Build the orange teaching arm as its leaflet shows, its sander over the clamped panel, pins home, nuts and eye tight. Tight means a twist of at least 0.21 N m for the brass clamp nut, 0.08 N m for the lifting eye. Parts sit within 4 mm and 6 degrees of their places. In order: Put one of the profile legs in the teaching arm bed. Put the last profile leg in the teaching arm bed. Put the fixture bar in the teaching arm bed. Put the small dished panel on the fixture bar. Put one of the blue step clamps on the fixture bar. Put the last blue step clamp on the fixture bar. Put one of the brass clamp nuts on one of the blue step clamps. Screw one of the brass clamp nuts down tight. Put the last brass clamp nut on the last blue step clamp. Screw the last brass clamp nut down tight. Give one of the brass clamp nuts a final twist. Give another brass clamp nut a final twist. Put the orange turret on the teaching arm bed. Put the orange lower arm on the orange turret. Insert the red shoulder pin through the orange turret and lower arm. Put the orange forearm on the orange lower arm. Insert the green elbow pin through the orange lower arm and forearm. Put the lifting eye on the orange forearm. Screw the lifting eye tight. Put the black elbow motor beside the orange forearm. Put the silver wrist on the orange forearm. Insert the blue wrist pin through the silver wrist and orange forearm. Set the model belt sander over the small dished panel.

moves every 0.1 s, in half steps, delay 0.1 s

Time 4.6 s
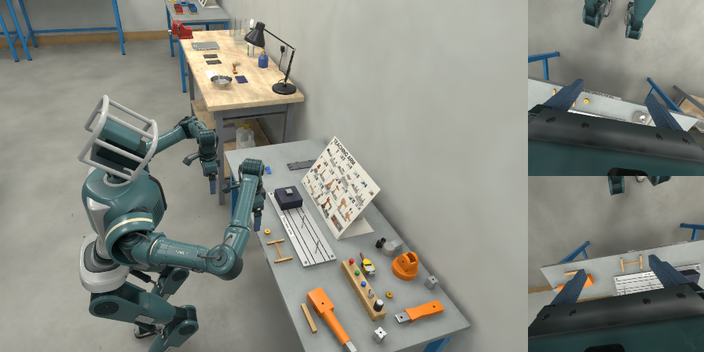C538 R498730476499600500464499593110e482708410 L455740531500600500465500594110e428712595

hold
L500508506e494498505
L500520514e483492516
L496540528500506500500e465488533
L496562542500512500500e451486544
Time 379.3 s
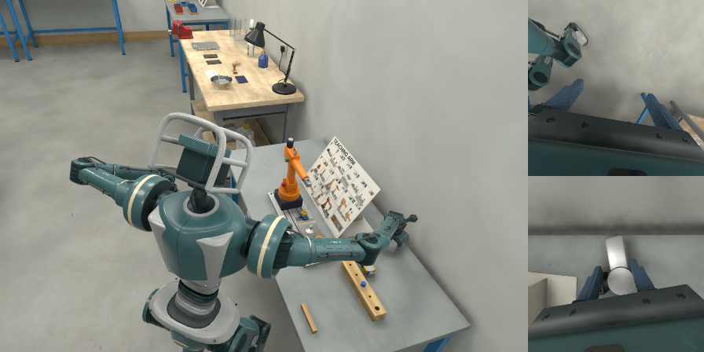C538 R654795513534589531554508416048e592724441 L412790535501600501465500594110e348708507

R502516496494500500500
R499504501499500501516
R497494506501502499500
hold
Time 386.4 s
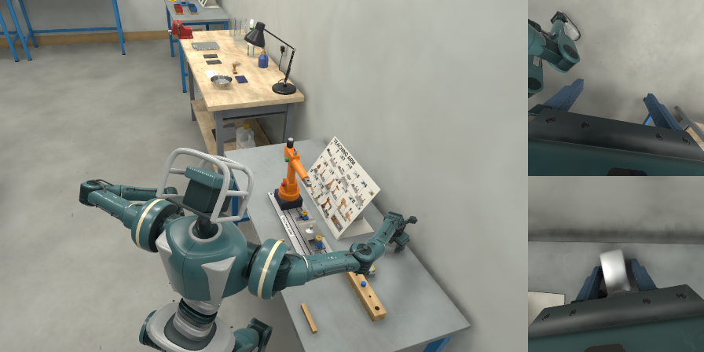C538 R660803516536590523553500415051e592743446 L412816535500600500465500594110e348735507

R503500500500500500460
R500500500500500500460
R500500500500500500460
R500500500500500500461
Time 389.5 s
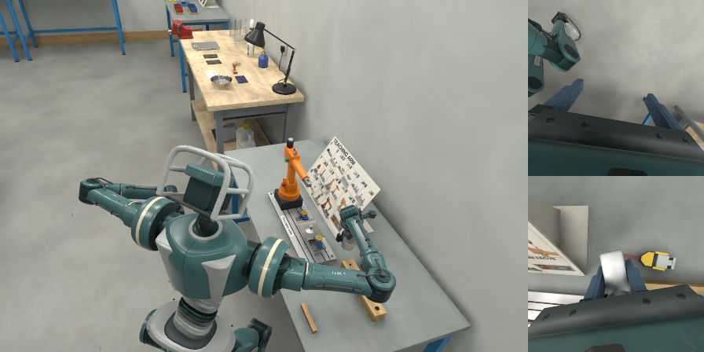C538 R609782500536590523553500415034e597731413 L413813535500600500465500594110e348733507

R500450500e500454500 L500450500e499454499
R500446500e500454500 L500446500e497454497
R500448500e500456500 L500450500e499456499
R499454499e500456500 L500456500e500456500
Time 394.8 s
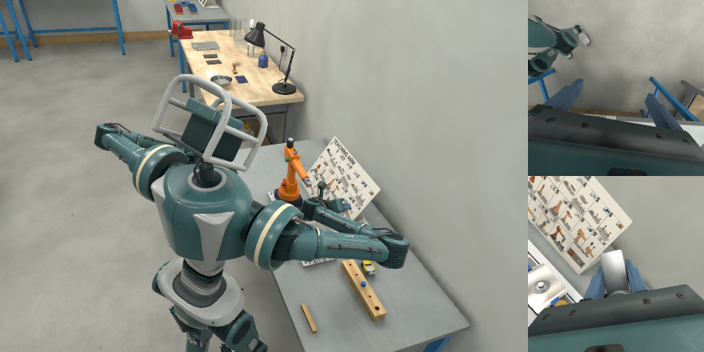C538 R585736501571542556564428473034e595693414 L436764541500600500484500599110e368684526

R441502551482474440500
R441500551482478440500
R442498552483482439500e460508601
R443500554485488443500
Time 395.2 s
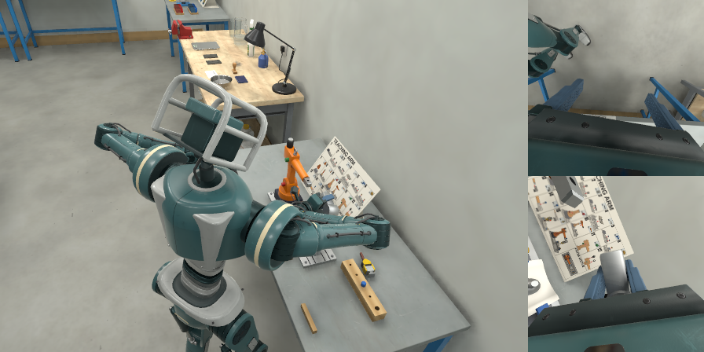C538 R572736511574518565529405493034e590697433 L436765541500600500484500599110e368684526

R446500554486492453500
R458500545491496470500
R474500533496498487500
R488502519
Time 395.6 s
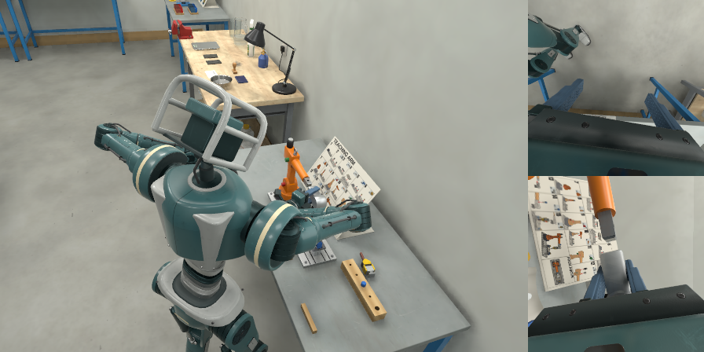C538 R562736522573501568500400502034e581699451 L436765541500600500484500599110e368684526

hold
hold
hold
hold
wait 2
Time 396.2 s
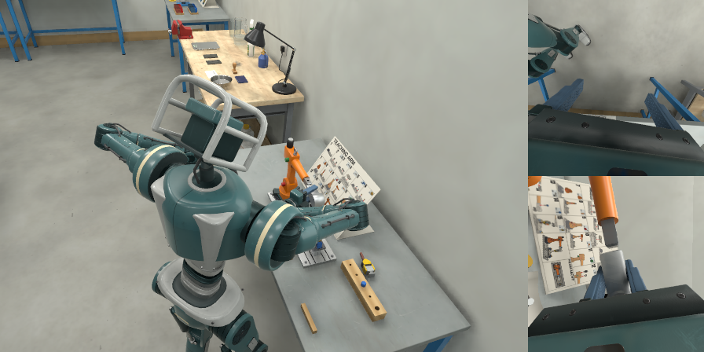C538 R561736523573502568500400502034e579699453 L436765541500600500484500599110e368684526

R501498501
R503496503
R504496504
R504496504
R503498506503500500500
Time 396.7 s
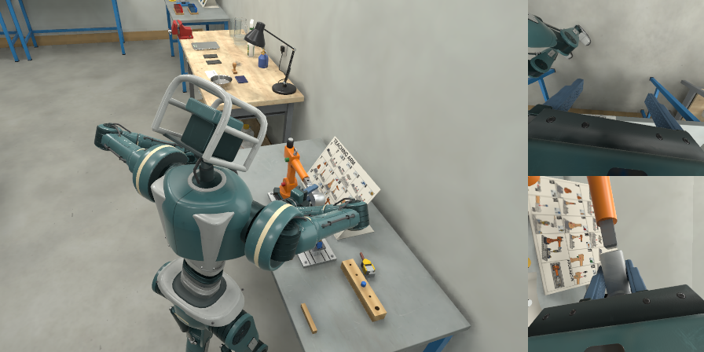C538 R562736524573502568500400502034e579699453 L436765541500600500484500599110e368684526

R500498508
R497500511500500500500
R497500511
R497500511
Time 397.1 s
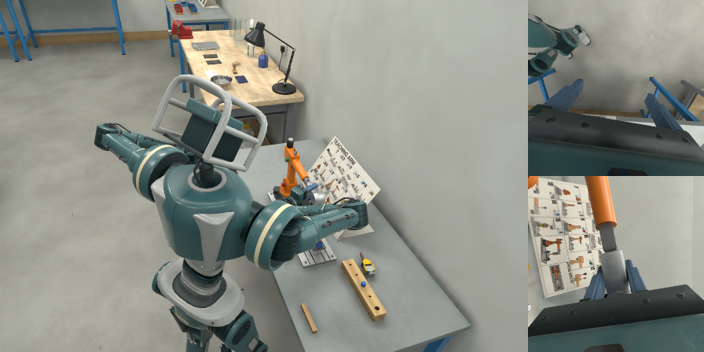C538 R562736526573501568500400501034e579699454 L436765541500600500484500599110e368684526

R495500510
R495500510
R497500511
R497498511
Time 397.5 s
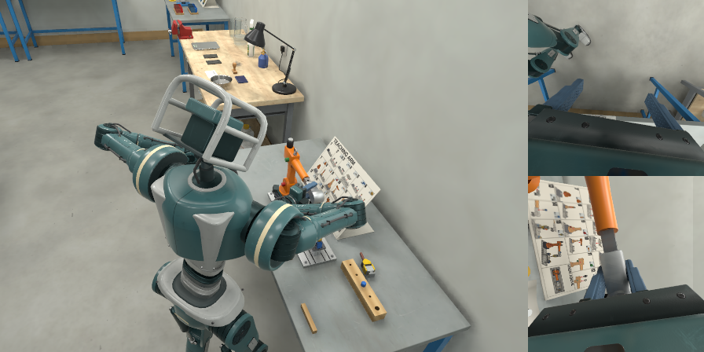C538 R561736528573501568500400501034e578699455 L436765541500600500484500599110e368684526

R497498511
R497500511
R497500511
R497500511
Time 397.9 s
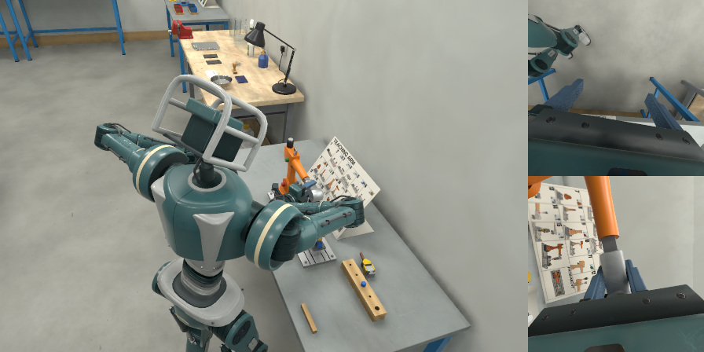C538 R561736530573501568500400501034e577699456 L436765541500600500484500599110e368684526

R497500511
R498500510
R498498510
R497498511500498500500
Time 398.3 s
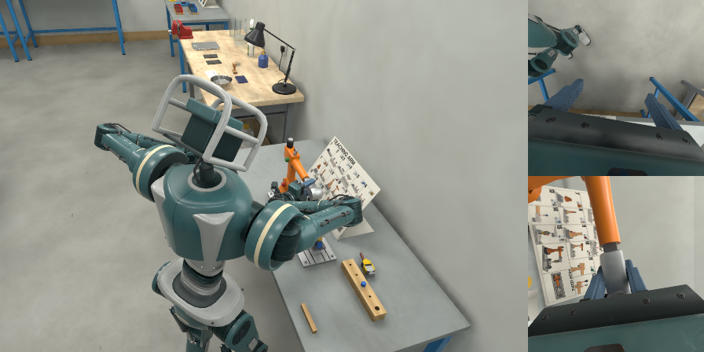C538 R560736533573501568500400501034e575700458 L436765541500600500484500599110e368684526

R497498511
R495500510
R495500510
R497500508
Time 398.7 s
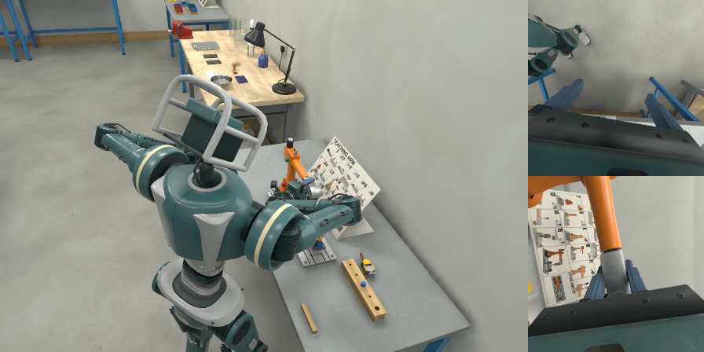C538 R559736535572501569500400501034e575700459 L436765541500600500484500599110e368684526

hold
hold
R499500501500500500516
hold
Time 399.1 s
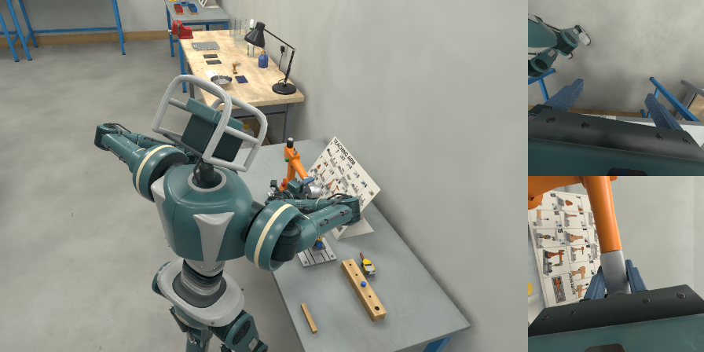C538 R559736535572501569500400501034e574700459 L436764541500600500484500599110e368684526

hold
hold
hold
hold
R495500494
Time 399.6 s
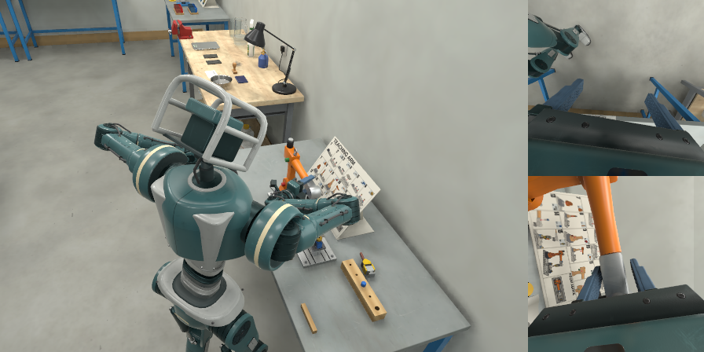C538 R559736536572501569500400501050e574700459 L436765541500600500484500599110e368684526

R484500483
R470500468
R459500459
R453502453
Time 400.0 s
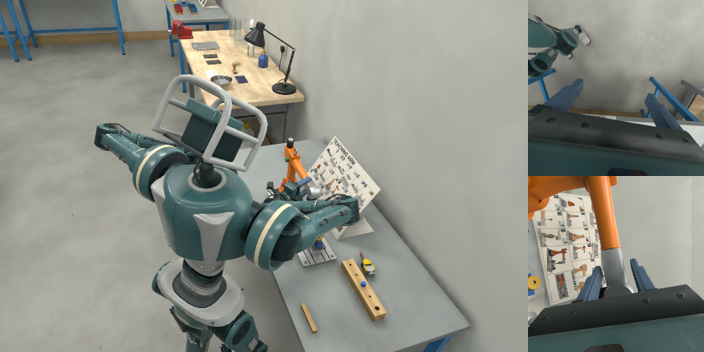C538 R555735531572501569501400501050e574701459 L436765541500600500484500599110e368684526

R451502448e492546486
R475504438503500509491e513570447
R518510423505502526500e539554416
R550512419507504543500
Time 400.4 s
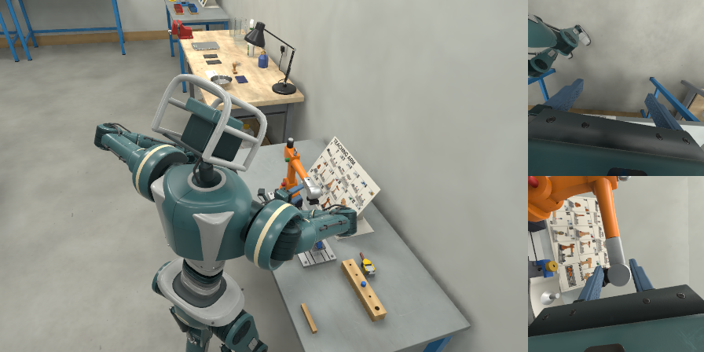C538 R547736519572504569505400501042e573709455 L436765541500600500484500599110e368684526

R562514428508506555500
R563518438508510561500
R565520441508514564500
R565524441507518565500
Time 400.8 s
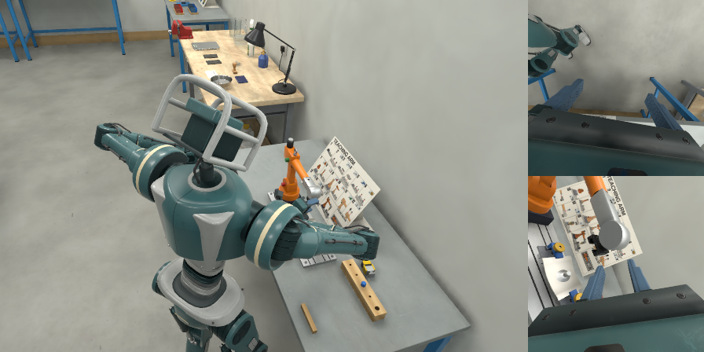C538 R560740504569530566544411494041e585711434 L436765541500600500484500599110e368684526

R561526442504522562500
R561530442502526561500
R561534442504528560500
R558540442503532558500
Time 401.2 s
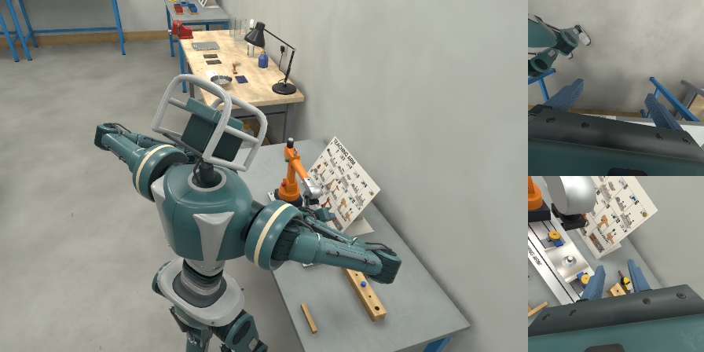C538 R573745492560557556577439481041e592705410 L436765541500600500484500599110e368684526

R557542444498534557500
R554546446496536554500
R554548446494540552500
R551552446493542551500
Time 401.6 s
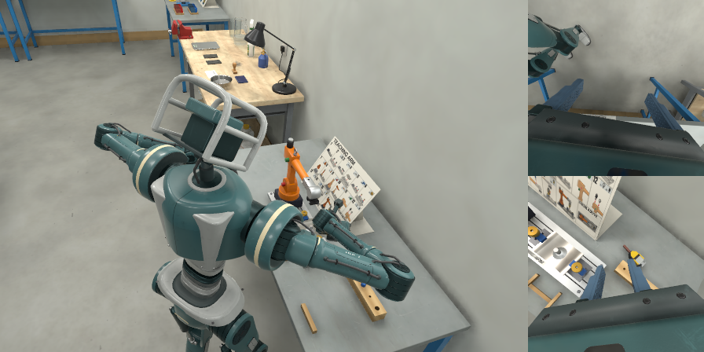C538 R585755480545579542587473459041e593697392 L436765541500600500484500599110e368684526

R550552448491544549500
R548556446489546546500
R547556448486548543500
R545558449480548540500
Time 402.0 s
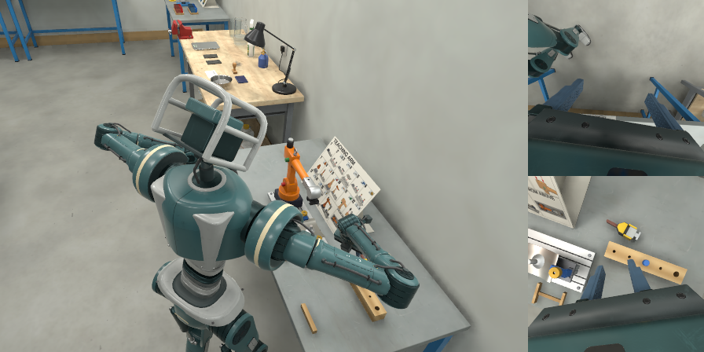C538 R595766469525594525574497433041e592693385 L436765541500600500484500599110e368684526

R545558449479550539500
R541560453479546533500
R541564456482538525500
R532558464487526515500
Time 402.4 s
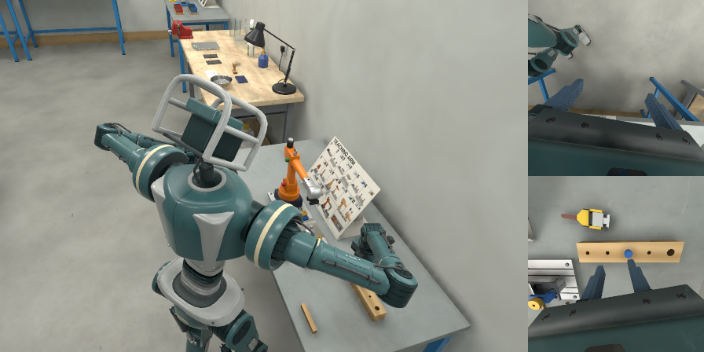C538 R604778459505600505547502412041e592695386 L436765541500600500484500599110e368684526

R520546478493512507500
R510528490497504503500
R503512497
hold
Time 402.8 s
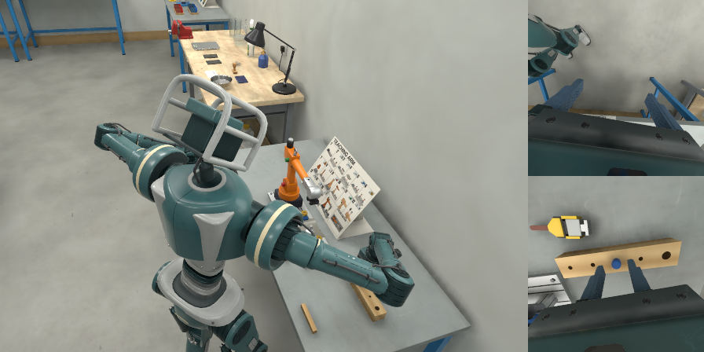C538 R608787455499600500539500408041e592699389 L436765541500600500484500599110e368684526

R500500500
hold
hold
R496514498
R490528498499498499500
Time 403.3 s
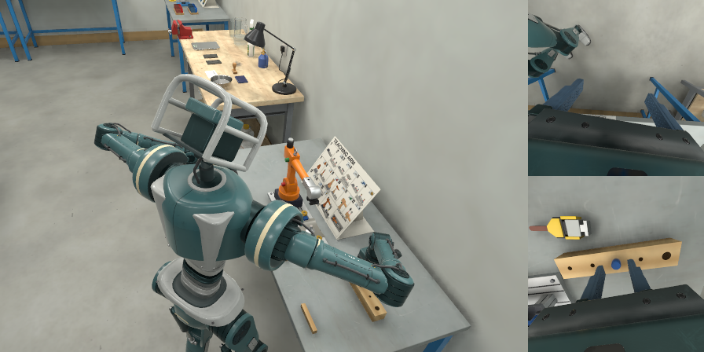C538 R608787455500600500539500408041e592699389 L436765541500600500484500599110e368684526

R490534498
R496526498499500501500
R500514500
R500504500500500500500
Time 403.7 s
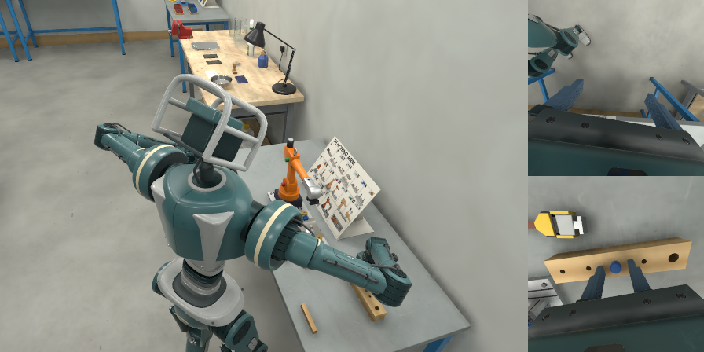C538 R607793455500600499539499408041e591701391 L436765541500600500484500599110e368684526

hold
hold
hold
R500500500500500500460
hold
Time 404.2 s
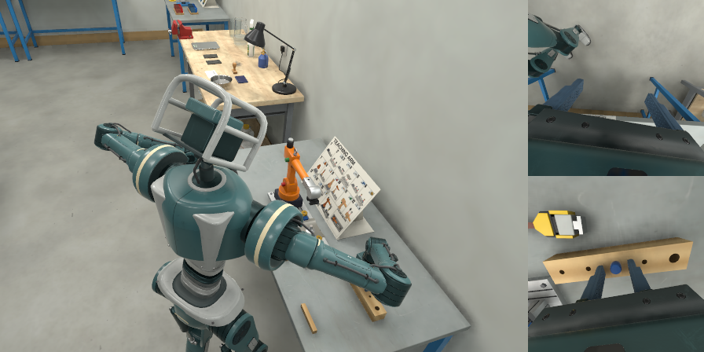C538 R607793455500600499539499408041e591701391 L436765541500600500484500599110e368684526

hold
hold
hold
hold
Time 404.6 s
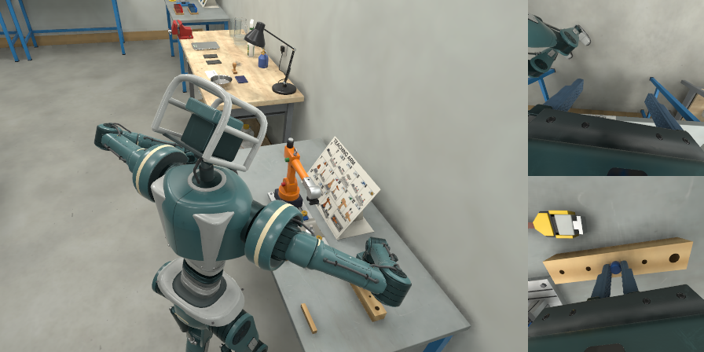C538 R606793455500600499539499408018e591701391 L436765541500600500484500599110e368684526

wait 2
R500488500e504488502
R500474500
R501462501
R500460500
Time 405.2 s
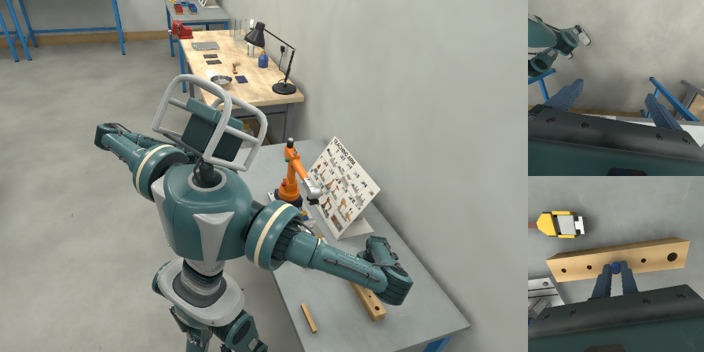C538 R607790455500600499539499408017e592699390 L436765541500600500484500599110e368684526

R500454500
R500444503
R497426514500498500500
R495408524500496500500
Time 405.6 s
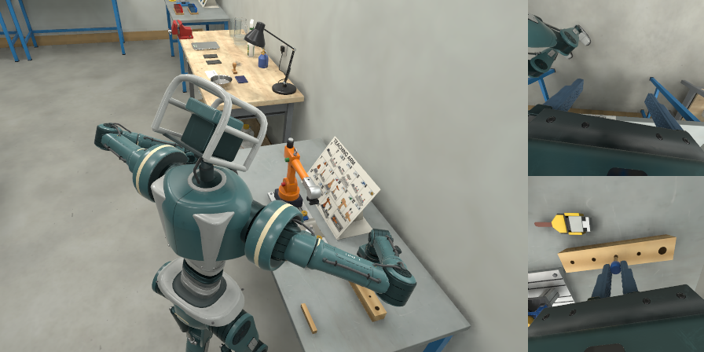C538 R607781455500600499539499408017e592696388 L436765541500600500484500599110e368684526

R492398541500492500500
R490396556500488500500
R487404573500486500500
R485410583500486500500
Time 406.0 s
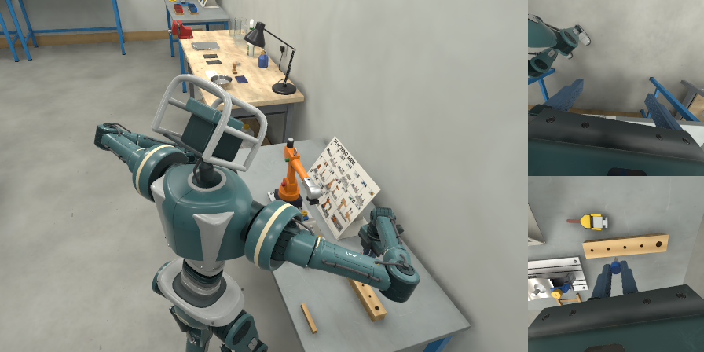C538 R605760463500600500544500410017e593692390 L436764541500600500484500599110e368684526

R482416591500486500500
R480422596500486500500e509488591
R476426597500486500500e504480598
R470430597500486500500
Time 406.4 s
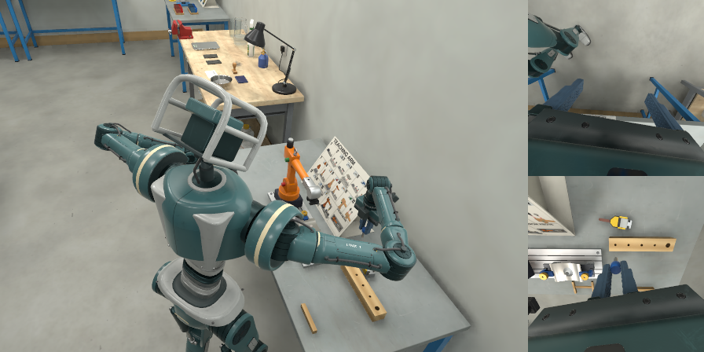C538 R602743481500600500553500415017e596691406 L436765541500600500484500599110e368684526

R460434595500486500500
R452436595503486500500
R441444592503486500500
R428452587501486499500
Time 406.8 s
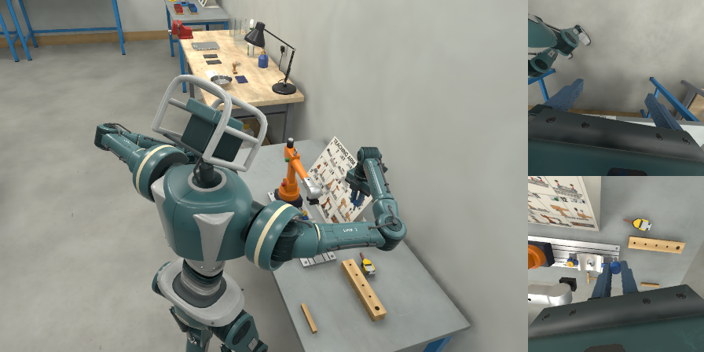C538 R594728502500600500562500421017e594686427 L436765541500600500484500599110e368684526

R418460583501486499500
R409466578500486500500
R403476572501486501500e457478579
R402482568503488500500
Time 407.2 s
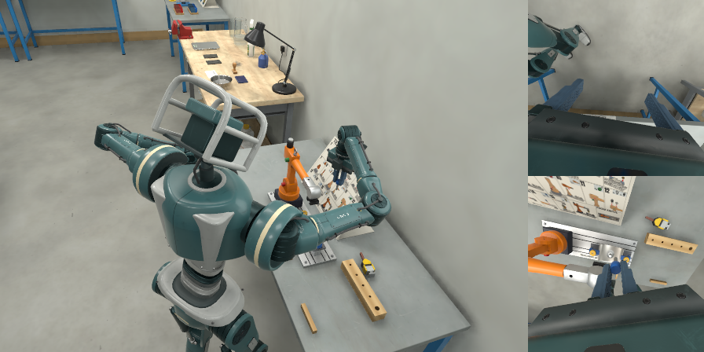C538 R577719519500600500570500428017e587683446 L436765541500600500484500599110e368684526

R411492560501490499500
R423500553500492500500
R449510537
R473516520
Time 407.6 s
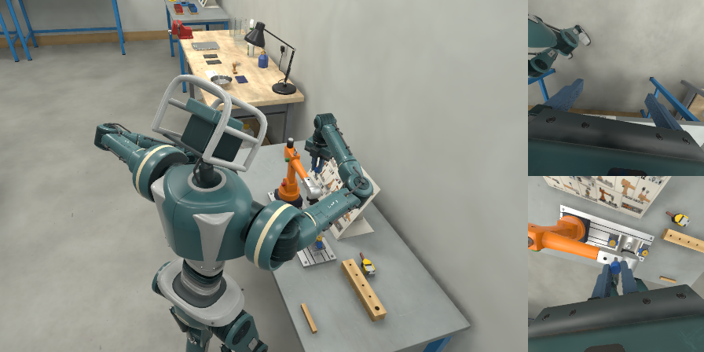C538 R559717532500600501575500434017e576680460 L436765541500600500484500599110e368684526

R490514507
hold
hold
R500500500
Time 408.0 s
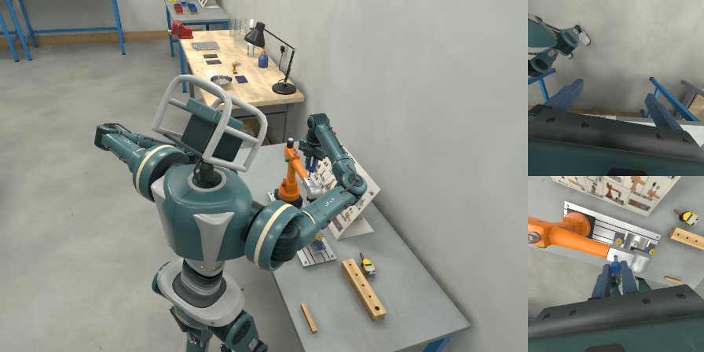C538 R555720535500600501575501434017e574681463 L436765541500600500484500599110e368684526

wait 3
R499502499
R496506498501502499500
R497510500
R500510500
R500510500
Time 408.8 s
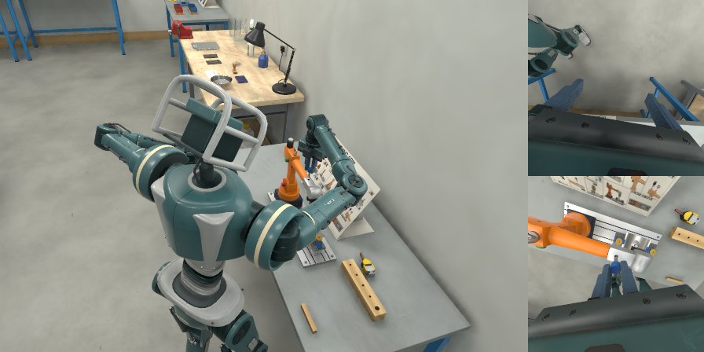C538 R554721534501600502575501433017e574682463 L436765541500600500484500599110e368684526

R500512500
R500512500
R500512500
R500512500
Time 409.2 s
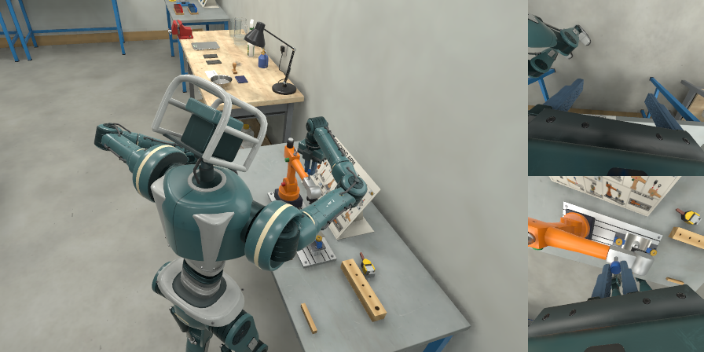C538 R555723534501600502575501433017e574683463 L436765541500600500484500599110e368684526

R500512500
R500510500
R500510500
R500510500
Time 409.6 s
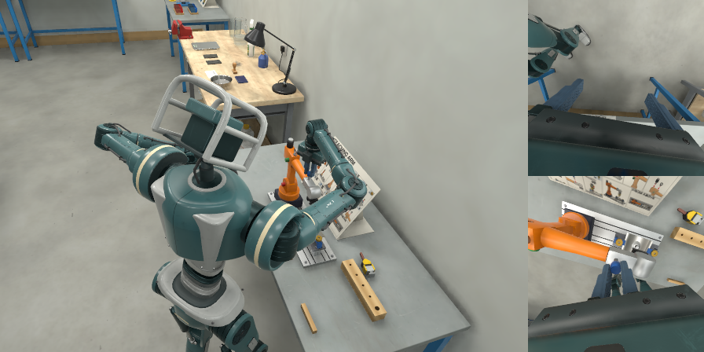C538 R554725534501600502575501433017e575684462 L436765541500600500484500599110e368684526

R501510501
R501512501
R500512500
R500512500
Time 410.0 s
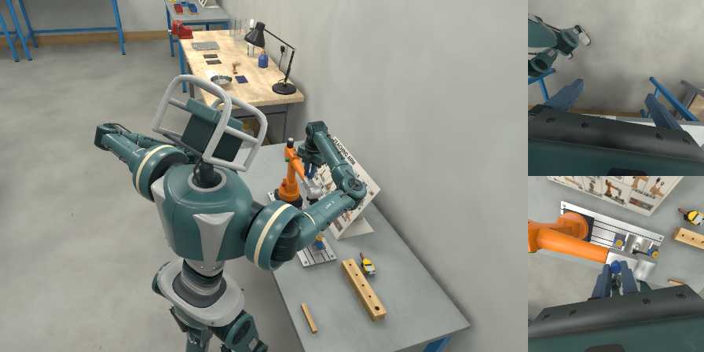C538 R555728535501600502575501433017e575685462 L436765541500600500484500599110e368684526

R500510500
R500512500
R500512500
R500508500
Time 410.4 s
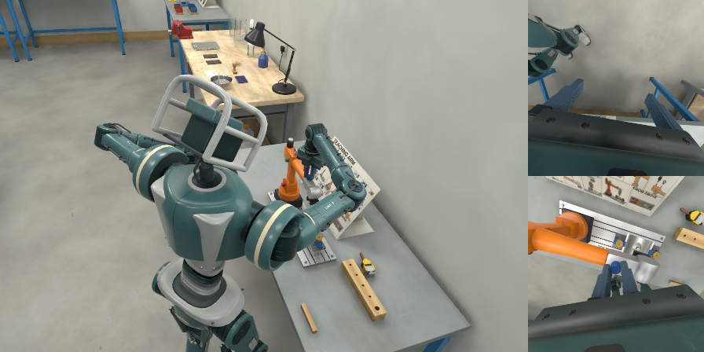C538 R555730535501600502575501433017e575687462 L436765541500600500484500599110e368684526

hold
R501502501
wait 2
R500502500
R500502500500500500518
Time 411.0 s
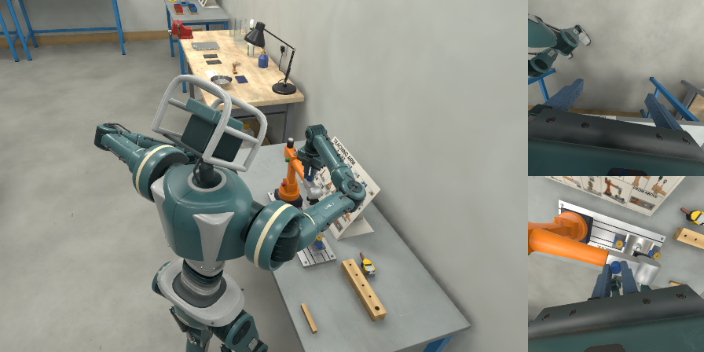C538 R555731535501600502575501433017e575687462 L436765541500600500484500599110e368684526

hold
hold
hold
hold
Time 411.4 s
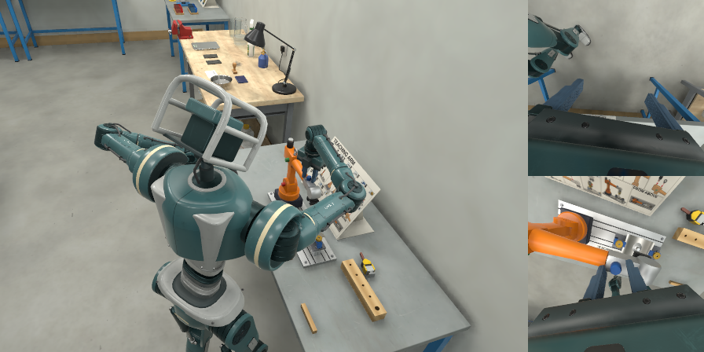C538 R555731535501600502575501433035e575687462 L436765541500600500484500599110e368684526

hold
R500490500
R500476500
R513464488500504500520
R535458467500510500500
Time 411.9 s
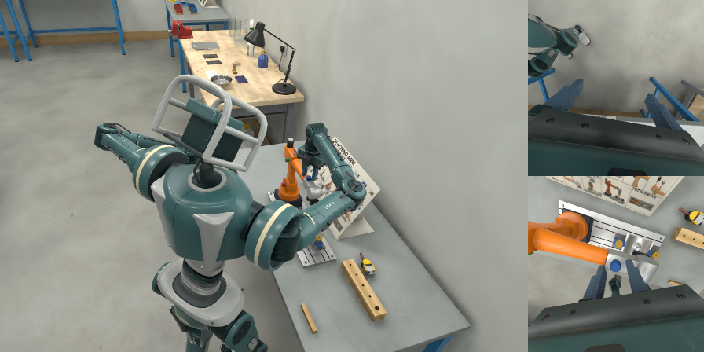C538 R555728534501600502575500433035e575686462 L436765541500600500484500599110e368684526

R558466448500524500500e544482450
R575480434501544501500
R581494429500558503500
R581508429500564503500
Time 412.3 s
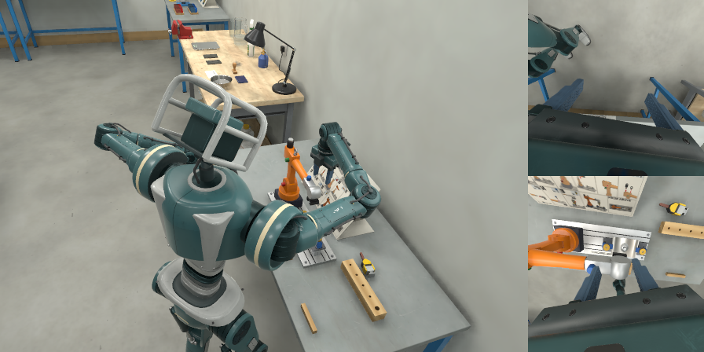C538 R568722523501600502557501418055e583683453 L436765541500600500484500599110e368684526

R578520432499564501500
R577536436499564501500
R572548440499564501500
R567562443499564501500
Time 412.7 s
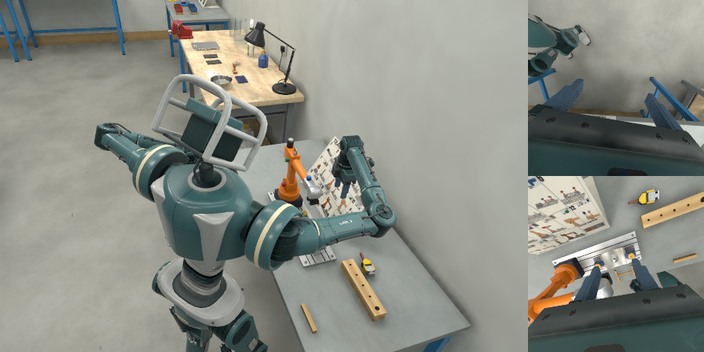C538 R584727509501600501514501401055e591687437 L436765541500600500484500599110e368684526

R561570448500564500500
R557576452500564500500
R552582456499564501500e506522453
R549586459500562503500
